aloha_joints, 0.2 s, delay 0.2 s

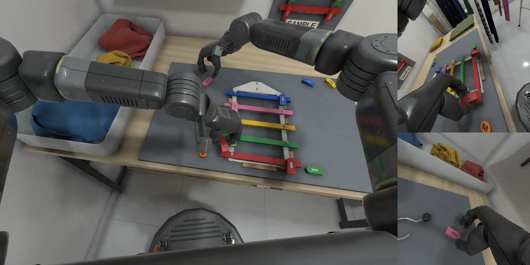R joints 92 27 -99 65 97 -43 -8, 647 -101 60, 0 0 -100, 72 69 0, 32, tips 15 24 125, 24 70 126, 6 71 126, -10 40 66, -21 39 59. L joints 96 16 -102 112 74 -43 20, 342 -105 70, 0 1 -100, -13 99 1, 16, tips 15 -30 124, 24 -62 125, 7 -61 125, -10 -41 57, -22 -41 52. Torso joints 249. Base. Head -5 54. Camera 104 -7 522, 52 -5 -86, -9 -100 1
[1.668, 0.286, -1.782, 1.957, 1.300, -0.757, 0.345, 0.16, 0.015, -0.030, 0.124, 0.024, -0.062, 0.125, 0.007, -0.061, 0.125, -0.010, -0.041, 0.057, -0.022, -0.041, 0.052, 1.610, 0.466, -1.735, 1.135, 1.698, -0.746, -0.140, 0.33, 0.015, 0.024, 0.125, 0.024, 0.070, 0.126, 0.006, 0.071, 0.126, -0.010, 0.040, 0.066, -0.021, 0.039, 0.059, 0.249, 0.000, 0.000, 0.000, -0.093, 0.945]

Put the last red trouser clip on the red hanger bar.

[1.624, 0.193, -1.758, 1.862, 1.601, -0.756, -0.183, 0.01, 0.017, -0.049, 0.118, 0.023, -0.054, 0.123, 0.006, -0.052, 0.121, -0.010, -0.043, 0.056, -0.022, -0.042, 0.051, 1.610, 0.466, -1.736, 1.136, 1.698, -0.746, -0.140, 0.33, 0.015, 0.024, 0.125, 0.024, 0.070, 0.126, 0.006, 0.071, 0.126, -0.010, 0.040, 0.065, -0.021, 0.039, 0.059, 0.249, 0.000, 0.000, 0.000, -0.093, 0.944]
